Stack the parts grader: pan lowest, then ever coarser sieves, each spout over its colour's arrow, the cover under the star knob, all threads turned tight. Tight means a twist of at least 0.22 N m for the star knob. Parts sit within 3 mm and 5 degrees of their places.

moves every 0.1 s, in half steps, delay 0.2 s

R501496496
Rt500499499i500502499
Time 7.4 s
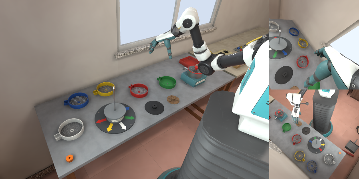C538 R538605461500600500414500551096t515488623i521606624m504606625r487607622l472604602e608617457

Rt500492497i500509496m500505498r500503499
Rt499485492i500515491m500514492r500509495l499505497
Rt501480487i500522485m500516489r500515490l499511492
Rt501484488m500515488r500517488l498518484
Rt500490490i500510491l499513487
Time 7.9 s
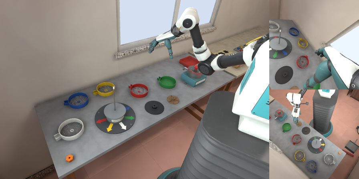C538 R538605460500600499414500551096t515481620i521612621m504612623r487610620l472605602e608617457

Ri500505495m500508493r500508494
Rt499498497r500506495l499504495
Rt500499499i500501499r500504496l499503496
hold
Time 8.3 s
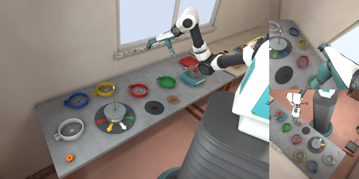C538 R538605460500600499414500551096t515464607i521629608m504628610r487628608l471620589e608617457

R499498496l499503496
R500500492499500502500
R499504490495498503500
R500506485493498504500l499503496
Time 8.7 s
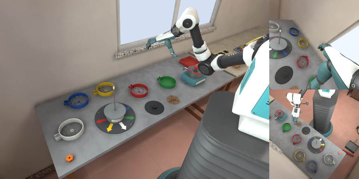C538 R538605460499600499414500551096t515464606i521630607m504630608r487631604l470622587e608617456

R500508484489498505500
R500508477487498506500
R502510475485498506500
R500512469482498509500
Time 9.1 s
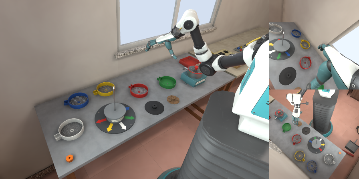C538 R538607457496600492413501550096t515464606i521630607m504630608r487631604l470623586e612618457

R503514466478498510500
R504512462475498509500
R507510457471500508500
R508508452467500509500
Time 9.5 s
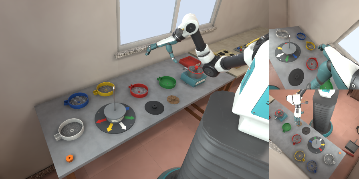C538 R538610450490597478412502548096t515464606i521630607m504630608r487631604l470623586e617620457

R511506449461500508500
R513504447456502508500
R514498444452504507500
R517490441448504506500
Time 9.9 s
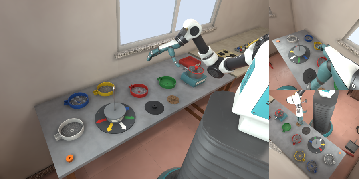C538 R540611440485587454412510547096t515463606i521630607m504630608r487631604l470623586e625622456

R520482443443506505500
R520474445436508503500
R520464449432510500500
R517454456425512497500
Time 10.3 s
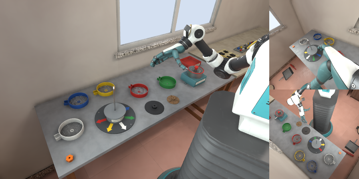C538 R543609429481567429413523545096t515463606i521630607m504630608r487631604l470623586e633622456

R515444465420516495500
R510434477414516490500
R508424490410518487500
R502416506405518486500
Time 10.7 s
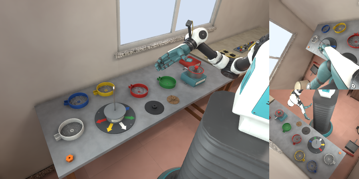C538 R547598421474523406419547534096t515463606i521630607m504630608r487631604l470623586e643622456

R498412523400520483500
R493410543393518481500
R491414560390516478500
R490420577387514479500
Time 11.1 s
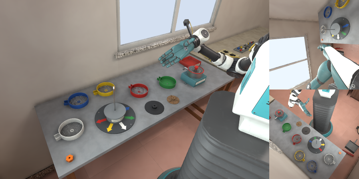C538 R547579424461465415428569504096t515463606i521630607m504630608r487631604l470623586e650621455

R489428592384510477500
R489442598383506480500
R490452602381502480500
R490466602381498482500
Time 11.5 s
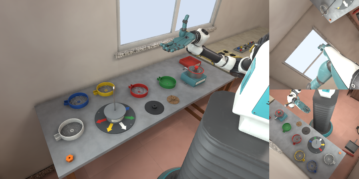C538 R545562443445424466439564454096t515463606i521630607m504630608r487631604l470623586e654620454

R489478598383492482500
R489492590386488485500
R488500578387484487500
R484510564391480488500
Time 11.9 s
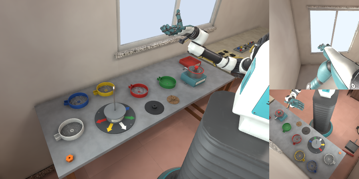C538 R542557466434430527447518417096t515463606i521630607m504630608r487631604l470623586e655620453

R480518551394478489500
R476524535396476489500
R474530519399472488500e492504500
R471538508401470487500
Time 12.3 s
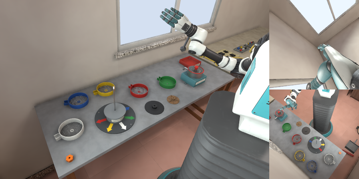C538 R539562481421476556460451423096t515463606i521630607m504630608r487631604l470623586e654621453

R472532495407472486500
R471550485408472481500
R473556478415472475500
R476562471419474470500
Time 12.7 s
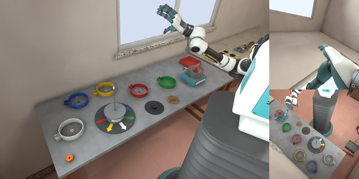C538 R533573481410520540464415461096t515463606i521630607m504630608r487631604l470623586e652622453

R482572470428478463500
R490582470439484456500
R502588475454488452500
R512590482468492451500
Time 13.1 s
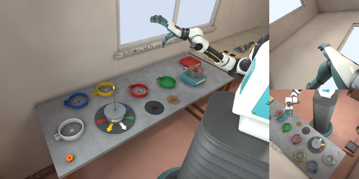C538 R530587475414550510449414496096t515463606i521630607m504630608r487631604l470623586e651621454

R523588492480496449500
R531586500488496449500
R539580506495498452500
R542576511502498454500
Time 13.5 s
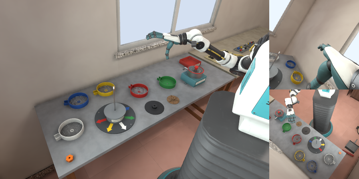C538 R535609472440580492420441509096t515463606i521630607m504630608r487631604l470623586e655617457

R547570514505498457500
R547560514506496461500
R548552516507496463500
R546544517507496465500
